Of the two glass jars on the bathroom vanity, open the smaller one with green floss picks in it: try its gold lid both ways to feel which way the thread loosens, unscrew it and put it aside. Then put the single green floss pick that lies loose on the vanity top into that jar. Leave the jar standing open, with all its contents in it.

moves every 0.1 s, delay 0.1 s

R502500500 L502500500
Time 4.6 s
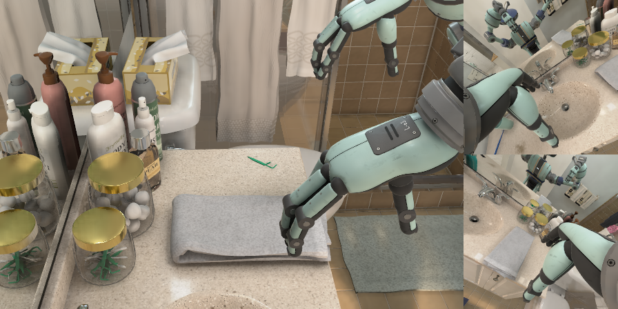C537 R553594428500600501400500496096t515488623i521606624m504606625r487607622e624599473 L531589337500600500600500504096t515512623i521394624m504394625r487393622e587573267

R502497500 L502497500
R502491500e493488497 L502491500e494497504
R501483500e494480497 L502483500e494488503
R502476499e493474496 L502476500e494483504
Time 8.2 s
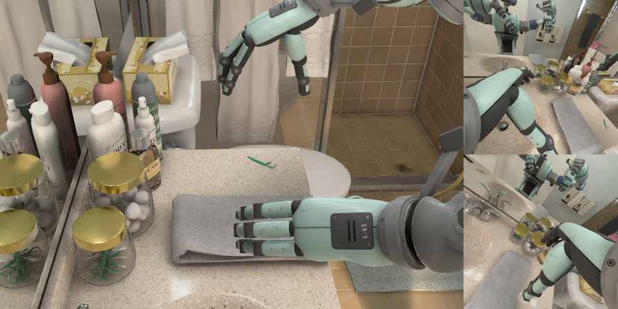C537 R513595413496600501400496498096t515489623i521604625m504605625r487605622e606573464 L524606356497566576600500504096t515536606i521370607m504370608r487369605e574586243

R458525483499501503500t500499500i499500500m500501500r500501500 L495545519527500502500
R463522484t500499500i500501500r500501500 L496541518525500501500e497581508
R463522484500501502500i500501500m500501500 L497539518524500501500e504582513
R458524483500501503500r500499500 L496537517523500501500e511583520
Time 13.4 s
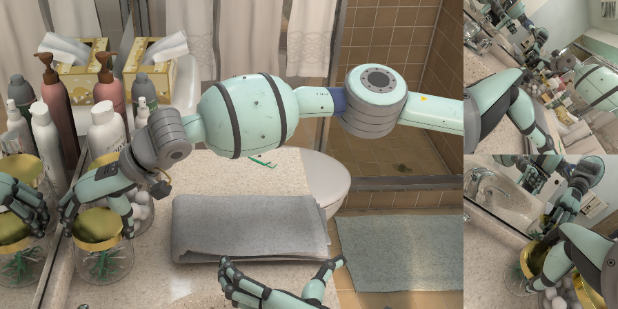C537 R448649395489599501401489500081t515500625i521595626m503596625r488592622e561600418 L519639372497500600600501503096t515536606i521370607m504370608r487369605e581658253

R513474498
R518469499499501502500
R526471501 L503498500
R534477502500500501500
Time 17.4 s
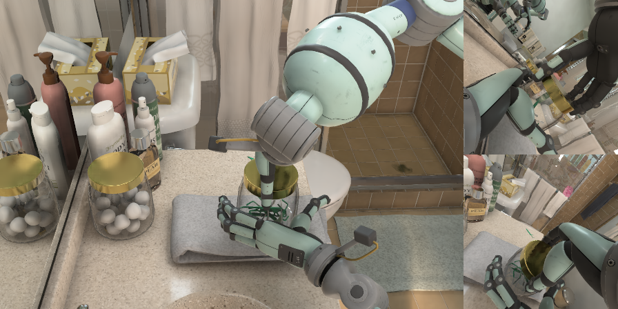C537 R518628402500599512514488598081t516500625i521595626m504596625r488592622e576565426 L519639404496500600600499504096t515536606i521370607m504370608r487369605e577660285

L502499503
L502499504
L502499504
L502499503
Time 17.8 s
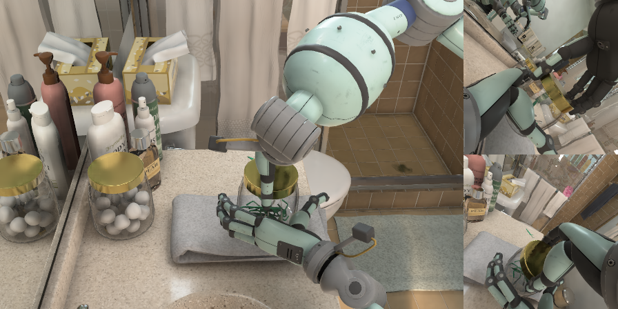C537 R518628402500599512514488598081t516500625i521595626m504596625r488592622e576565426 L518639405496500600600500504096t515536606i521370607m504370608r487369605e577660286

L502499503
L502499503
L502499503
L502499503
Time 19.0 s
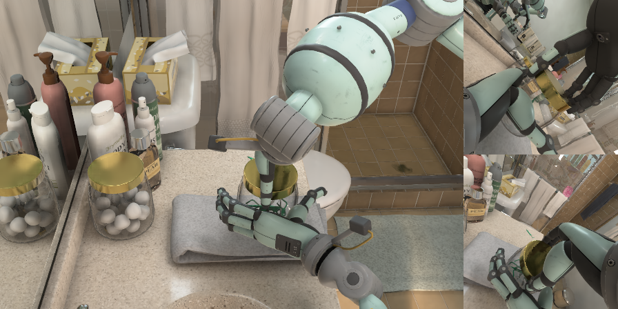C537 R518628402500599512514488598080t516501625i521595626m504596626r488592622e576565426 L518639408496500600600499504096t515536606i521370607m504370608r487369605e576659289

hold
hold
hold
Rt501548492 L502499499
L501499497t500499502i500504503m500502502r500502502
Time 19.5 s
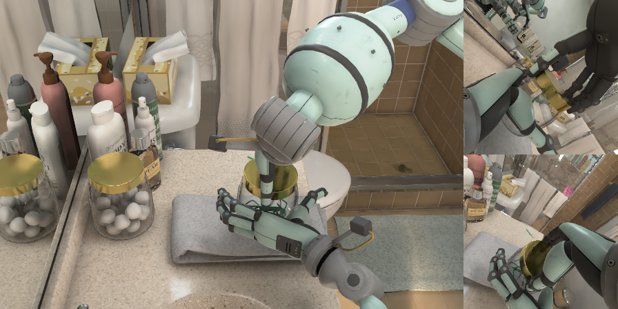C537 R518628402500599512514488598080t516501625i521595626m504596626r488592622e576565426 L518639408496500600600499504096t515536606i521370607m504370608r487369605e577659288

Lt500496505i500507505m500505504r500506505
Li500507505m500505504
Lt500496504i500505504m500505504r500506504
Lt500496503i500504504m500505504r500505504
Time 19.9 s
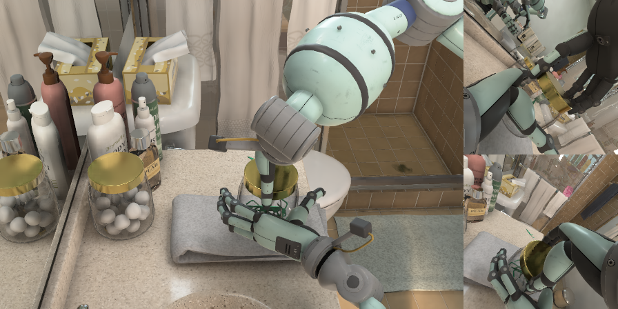C537 R518628402500599512514488598080t515501625i521595626m504596626r488592622e576565426 L518639407496500600600499504096t515533610i521376612m504374612r487374609e577659288

Lt500496502i500504503m500505504r500505504
Lt500497502i500505504m500505504r500504503
Lt500497502i500506504m500505504r500505504
Li501500500m500505504r500505503
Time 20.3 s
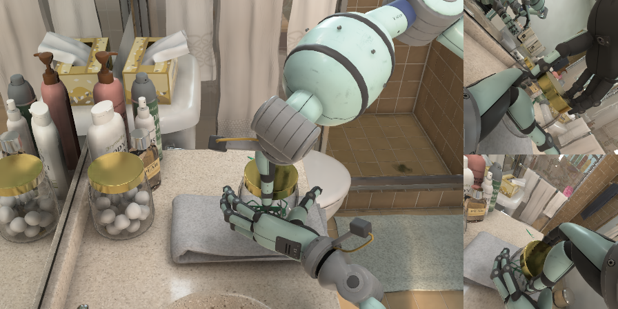C537 R518628402500599512514488598080t515501625i521595626m504596626r488592622e576565426 L518639407496500600600499504096t515529613i521381616m504380617r488380613e576659288

Lt500497502i500499499m500505504r500505503
Lt500496502m500505503r500505503
Lt500495502i500499499m500506503r500504503
Lt500495503m500506503r500504503
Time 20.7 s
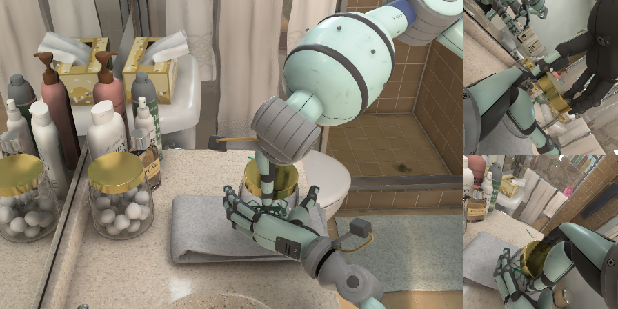C537 R518628402500599512514488598080t515501625i521595626m504596626r488592622e576565426 L518639407496500600600499504096t515525616i521381616m504386621r488386617e576659288

Lt500496503m500505503r500505503
Lt500497502m500505502r500501500
Lt500497502m500505501
Lt500502498m500505500
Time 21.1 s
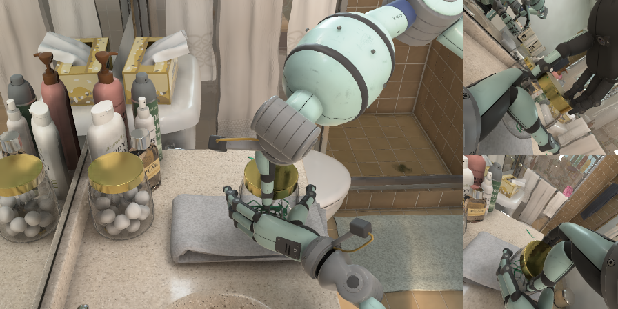C537 R518628402500599512514488598080t515501625i521595626m504596626r488592622e576565426 L518639407496500600600499504096t515520619i521381616m504393625r488390620e577659288

Lm500505500
Lm500505500r500499500
Lt500502499m500501500
Lt500485505i500508503m500506501r500502501
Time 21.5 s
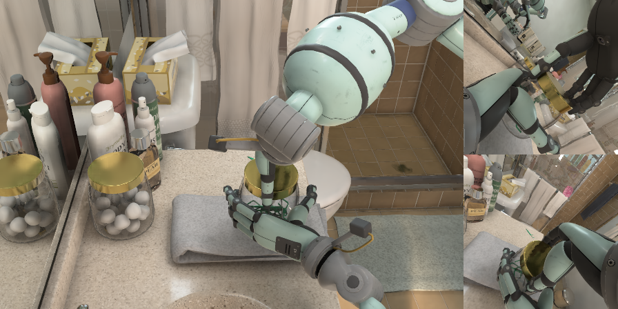C537 R518628402500599512514488598080t515501625i521595626m504596626r488592622e576565426 L518639407496500600600499504096t515521618i521381616m504398625r488389619e577659288

Lt501466508i499518506m500511501r500506502
Rt504548492 Lt502452505i499525507m500516500r500508502
Li499520505m500518500
Lt501468499i500517504m500523498r500512503
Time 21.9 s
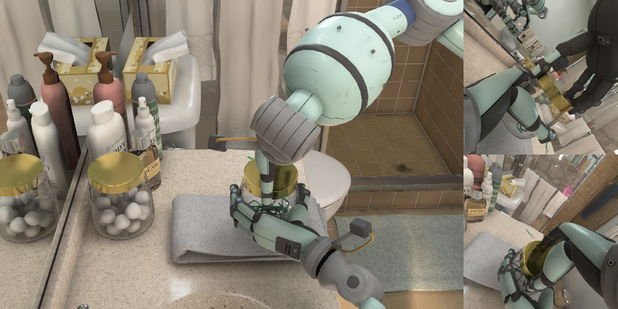C537 R518627402500599512514488598080t515501625i521595626m504596626r488592622e576565426 L518639407496500600600500504087t515499624i521395620m504400625r487393620e577659288

hold
Lm501523498r500509502
Lr501507501
hold
L504498501t500467499r501503501
Lt499467499r500501501
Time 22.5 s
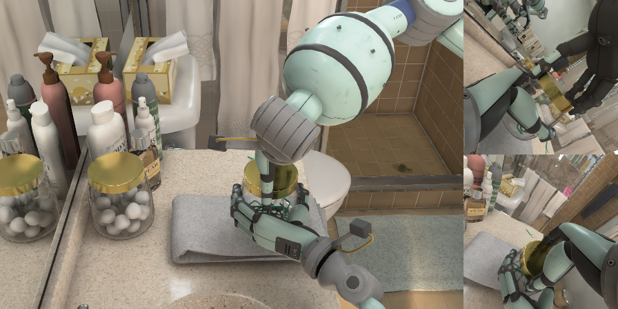C537 R518627402501599512514488598080t516501625i521595626m504596626r488592622e576565426 L518639407496500600600500504086t516501623i520398621m504403626r487398621e577659288

Lr500503501
Lr501509502
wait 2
R503500499t501525499i499484501m501490500
Rt500499500i500499500m500499500
R502500500i500501500m500501500r500501500
Lt498467499
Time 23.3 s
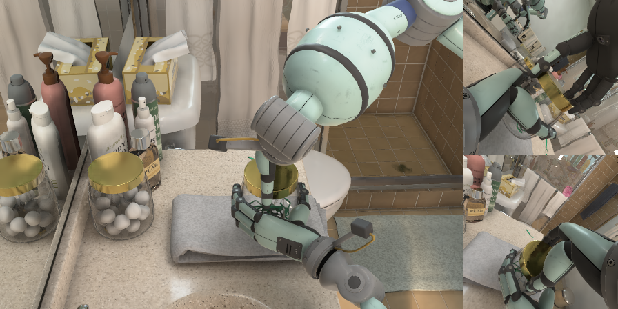C537 R518627402500599512514488598083t516499625i521597626m504597625r488592622e576565426 L518639407496500600600500504088t516502624i520396620m504401626r487396621e577660288

Rt500500501i500500501m500501500r500502500
Ri500500501r500502500
Rt500496500i500503500m500505501r500506500
Rt500493498i500504499m501506500r500509500
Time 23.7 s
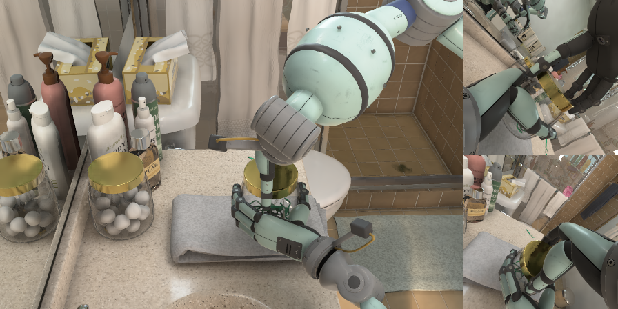C537 R518627402500599512514488598089t515497625i521602626m503599626r488595622e576565426 L518639408496500600600499504089t515502624i520396620m503401626r487396621e577660288

Rt500492498i499504499r500509500 Lt497467498i501515504m501523499
Rt500495499
R502500501497500500500t500498500i500502499m500500499
R502500503490500500500m500499500
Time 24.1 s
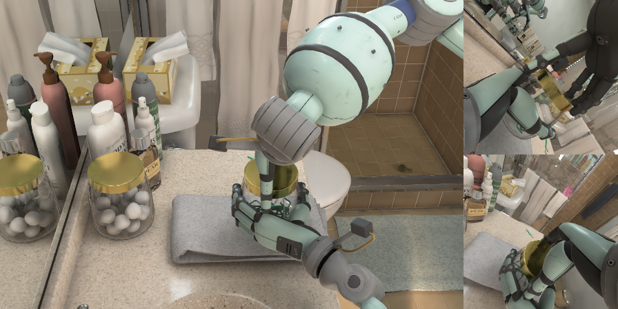C537 R518628402500599512514488598096t515489624i521605625m504604625r488604622e576565426 L518639408496500600600499504089t515502624i520395620m503401626r487396621e577659288

R503500504489500501500t500506501i501500500m500497500r500497500
R503500503494500501500m500494500r500496500
Rt500503501i500501500r500496500 Lt496468498r501510502
Rt499500500m500495500r500496500
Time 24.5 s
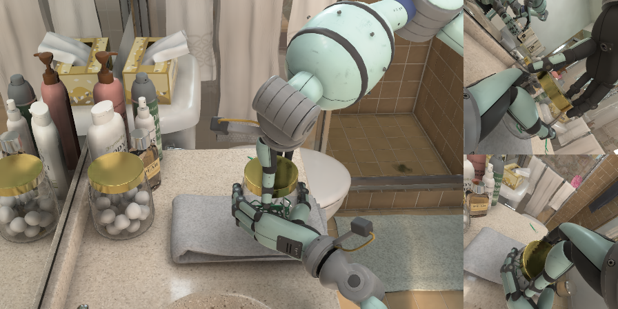C537 R518628403499600500514500599094t516492624i521603625m504600625r488601622e578566432 L519639408496500600600499504089t515502624i521395620m503401626r487396621e577659288

Rm500495500r500496500
R502499500m500494500r500495500
Rt500501500i500499500m500499500r500496500
Rt501520503i500488503m500495500
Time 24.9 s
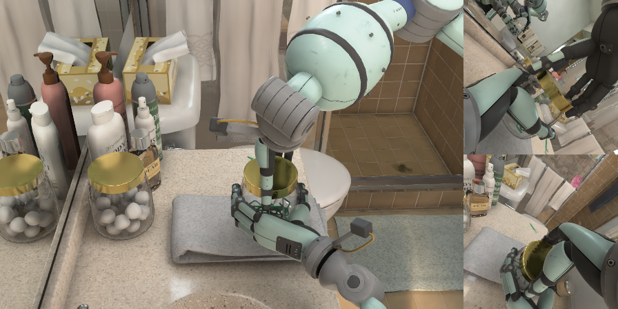C537 R518628403499600500514500599092t515492624i521604625m504595625r488595622e578567432 L518639408496500600600499504089t514502624i521395620m503401626r487396621e577659288

Rt502541501i499477504m500489500
Rt503554495i499470503m500484499
Rt502550495m500482499
Rt502549493i499471501m500480498r500499500
hold
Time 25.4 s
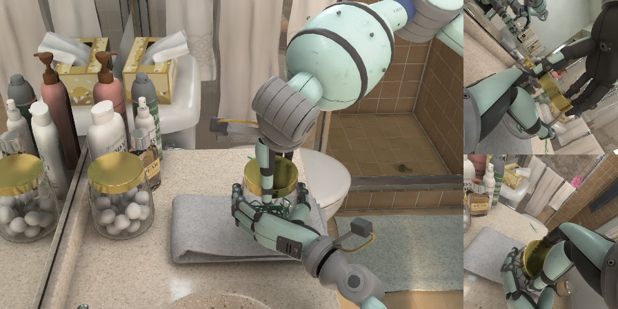C537 R518628403499600500514500599081t515501626i521598626m504596625r488594622e578566432 L518639408496500600600499504089t514502624i521395620m503401626r487396621e577659288

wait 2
L502499501
L502499503t498469499m502525499e496494503
L502499503e495493502
hold
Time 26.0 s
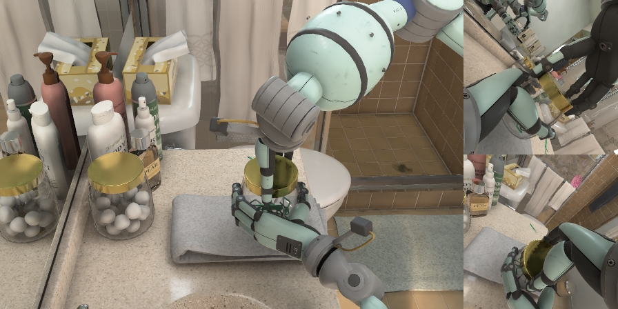C537 R518628403499600500514500599080t515501626i521597626m504596625r488594622e578567432 L518639408496500600600499504089t514502624i521395620m504401626r487396621e576659288

hold
hold
R503499499500503500500
R503499499500507500500
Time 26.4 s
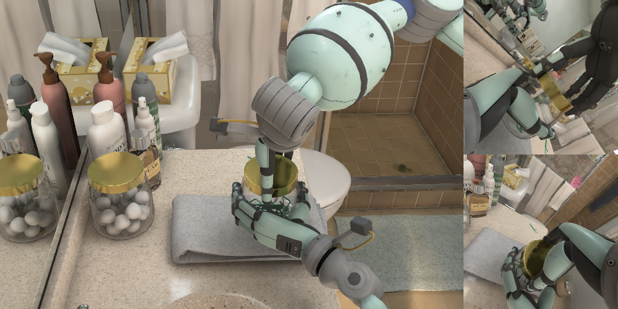C537 R518628403499600501515499599080t514502626i521597626m504597625r488594622e578567432 L518639408496500600600500504089t515502624i521395620m504401626r487396621e576658288

R502499499499508500500
R502499499499509500500 L501499501500500500500
R503499499500509500500t507547494m500477498r500499500
R503499499500509500500t510546494r500492500
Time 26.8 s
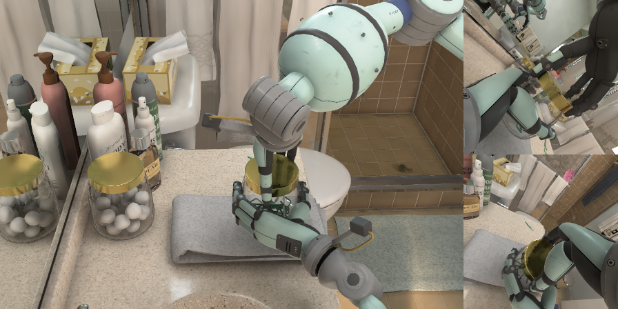C537 R518628403499600501525499597080t509502625i523597626m505598625r488594622e577567431 L519639409498500600600500502089t514502624i521395621m504401626r488396621e576658288

R503499499499508500500
R503499500500500500500t514547494 L502499499500500500500
Rt516547494i495472501r500492500
Rt515548494m498477498r500497500 Lt498468499m501524499r500511503
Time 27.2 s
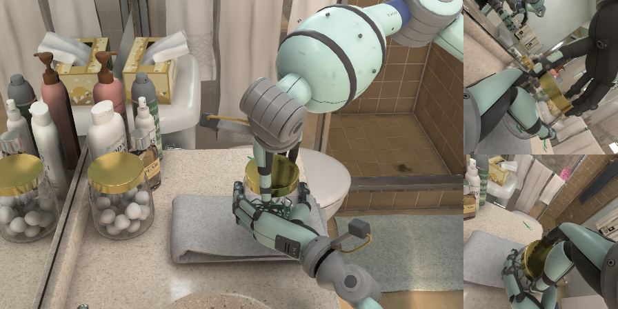C537 R518628403499600502526498596080t510501625i523596626m506597625r487592622e577568430 L519639408500500600600500500089t515502624i521395621m504401626r488396621e575657287

Rm498478498r500499500
hold
Rt514548493
R502499500500499500500
R502499500500495500500t515548493i496473501r501497500
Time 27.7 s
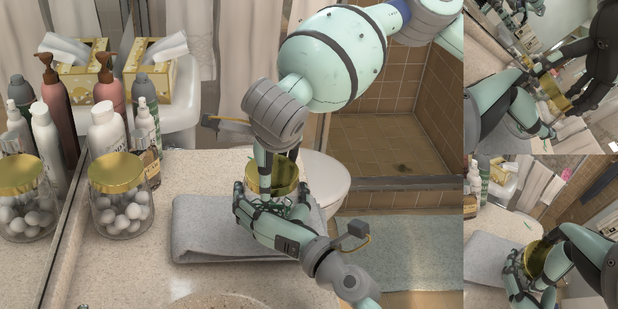C537 R518628403499600502524498597080t513501625i522596626m504596625r487592621e577567430 L519639408501500600600499499089t515502624i521395621m504401626r487396621e575657287

R502498500500493500500
R502498500500492500500r500501500
R501498500500491500500t509548493r500503500
R501499499500491500500
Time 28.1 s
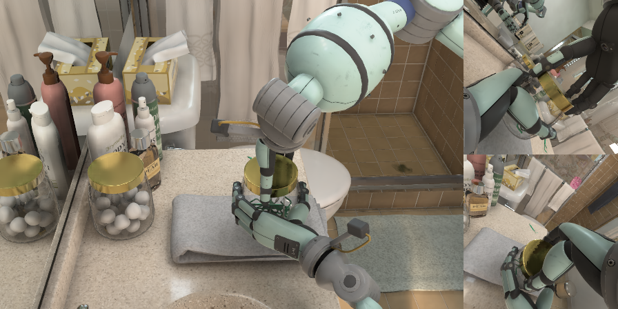C537 R518628403500600502509498600080t521501626i519597626m502595625r487592621e578567433 L518639408499500600600499501089t516502624i521395620m504401626r487396621e575657287

R501498499500491501500t502548493m502481498r500497500
R501498500500490501500t499548494r501492500
R501498500500489500500t496548494i501473502r500494500
R501498500500488500500t493548494i502473502m504483499r500503500
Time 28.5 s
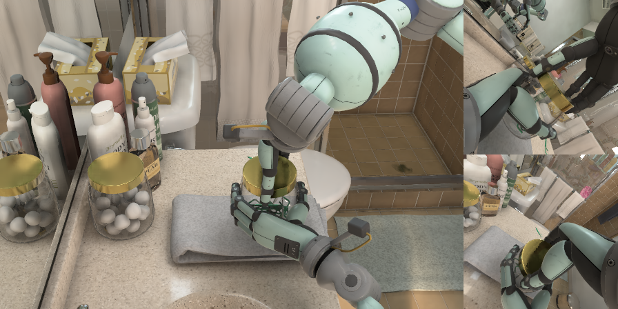C537 R518628403500600502496498600079t527501625i516597626m500593625r487588621e580567435 L518639408497500600600499503089t516502624i521395620m504401626r487396621e576658288

R501498499500487501500t489548493i503472502r500505500
R501499499500487501500t485547493i504472502m505483498e498502499 Lt496467498i500515504r502512503
R501499499500486500500t481547493i505472502m506484498
R501498499500485500500t478547492r501499500
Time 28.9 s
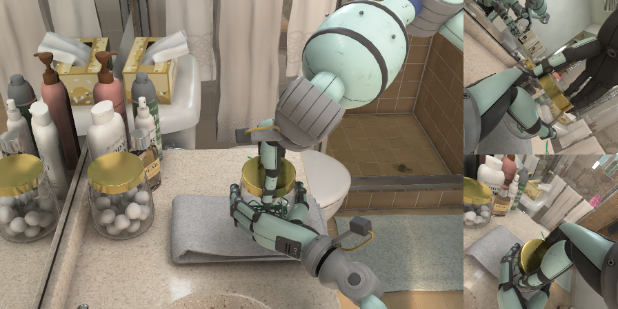C537 R518628403500600502484498599078t531502625i515597626m500592625r487592622e581567437 L518639408494500600600499506089t516502624i520395620m504401626r487396621e576659288

R501498499500486501500t475548492i506471502r501498500
R502499499500488500500
R502499499500491500500t476547492i503473502m506481499r500501500
R502499499499491500500
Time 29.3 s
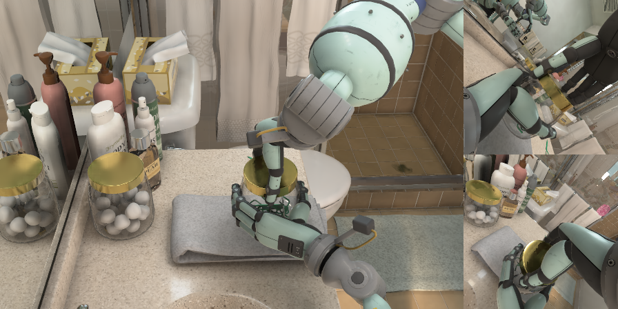C537 R518628403499600502473498596077t529503625i518596626m501594625r487591622e583566439 L518639408493500600600499507089t516502624i520394620m504401626r487395621e577659289

R503500499499491500500
R503500500499491500500i504473502m507481498r500498500
R503500500499490499500
R503500499500490499500
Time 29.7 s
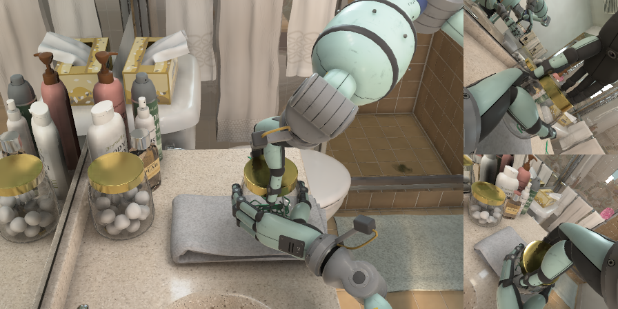C537 R518628403499600502469498595077t529503626i520596627m502594625r487591622e583566440 L518639408493500600600499507089t516502624i520394620m503401626r487395621e577660289

R503500499500491500500t476547491i503473501r500502500
R503500499499491500500
R503500499499490499500i502475501m506481498r500501500
R503500500499490499500r500496500
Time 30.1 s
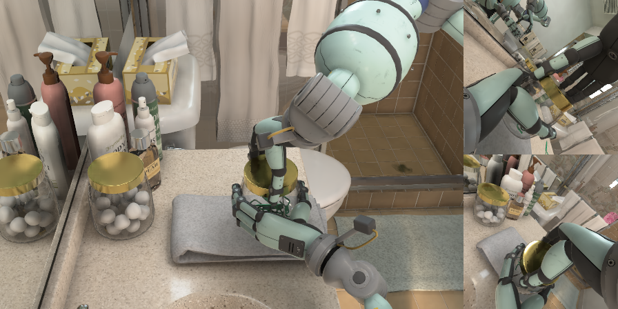C537 R518628403499600502464497593076t529503625i522595627m503594625r487592622e584567441 L518639408493500600600499507089t516502624i520394620m503401626r487395621e577660289

R503500500499488500500i502476501r500494500
R503500499499485500500r500499500
R503500499500487499500t476548491r500503500
hold
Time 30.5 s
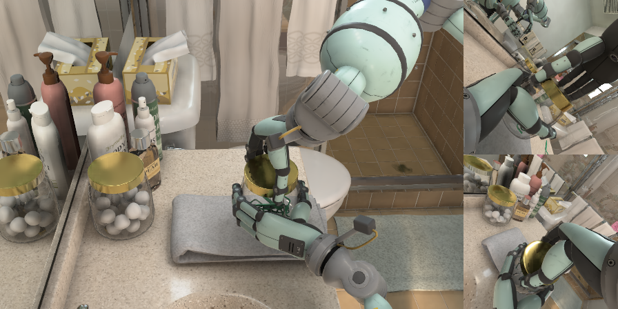C537 R518628403498600502453498588077t524503626i524594627m504595625r487592621e585567443 L519639408493499600600499507089t516502624i520394620m503401626r487395621e577660289

Rt481548491i500478502r501495500
Rt487547491i498480501r501491501
R503500501499497500500t495546493i496482502m500482499
R504500501500485499500t499537496i495488501m499485499r500492501e502504506
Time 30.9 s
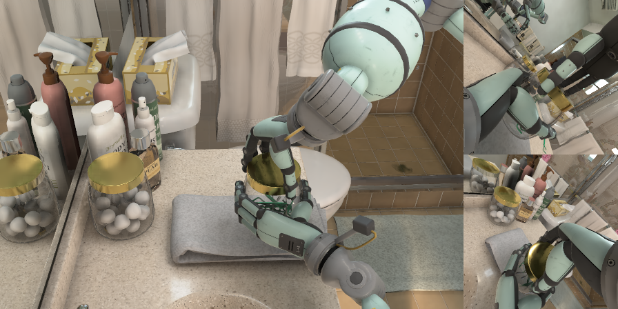C537 R518628402498600502449498586077t502503624i528592628m509597625r488596621e586567444 L520639409498499600600500502089t515502624i520395621m503401626r487395621e576659288

R505499502500467499500t502529499i495493501m499487500r500493501e511509520
R506499503500456499500t505524501i495495501r500494501e517516530 Lt496467498i501515504m502523499r501512503
R505499503501454499500t505520501i495497500m499486499r500495500e518521531
R504500503501455499500t503518501m499487499r500497500e516524528
